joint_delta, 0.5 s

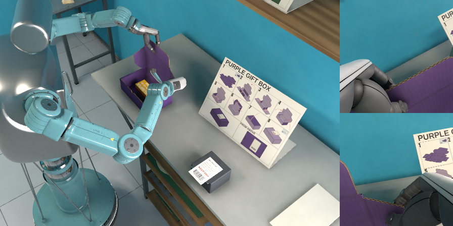R joints 61 24 -63 89 40 -42 83, 597 25 969, 5 76 -65, 100 -7 0, 0, tips 15 41 123, 21 52 124, 6 55 125. L joints 63 42 -46 113 42 -88 75, 555 182 1042, 11 -33 -94, -95 -30 -1, 0, tips 16 -40 123, 20 -51 125, 5 -52 124. Torso joints 314. Base. Camera 221 -1121 2091, 20 64 -74, 95 -31 -1

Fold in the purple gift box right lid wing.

R412441539618192280758500t505531482i498480489m499487493 L495501497498498502500500t504469484i499521488m500510495
